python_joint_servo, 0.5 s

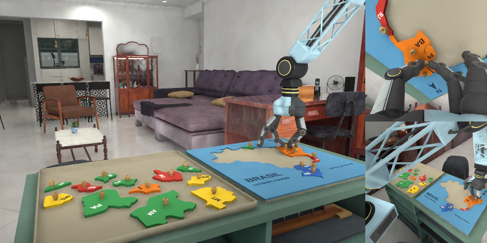R joints 60 56 31 95 -39 41 -40, 616 -444 42, 1 1 -100, 87 50 1, 6, tips 0 -15 176, 30 94 176, 0 14 177, -30 94 177. Torso joints 536. Base. Camera 102 550 326, 73 -66 -19, -67 -74 -1
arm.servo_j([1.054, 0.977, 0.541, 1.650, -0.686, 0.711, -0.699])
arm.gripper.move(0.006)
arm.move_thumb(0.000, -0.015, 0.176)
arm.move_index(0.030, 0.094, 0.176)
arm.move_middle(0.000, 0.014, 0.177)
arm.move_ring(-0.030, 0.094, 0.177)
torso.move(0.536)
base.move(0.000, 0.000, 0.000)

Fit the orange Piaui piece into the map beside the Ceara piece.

arm.servo_j([1.054, 0.981, 0.538, 1.650, -0.688, 0.707, -0.699])
arm.gripper.move(0.000)
arm.move_thumb(0.000, -0.005, 0.172)
arm.move_middle(0.000, -0.003, 0.171)
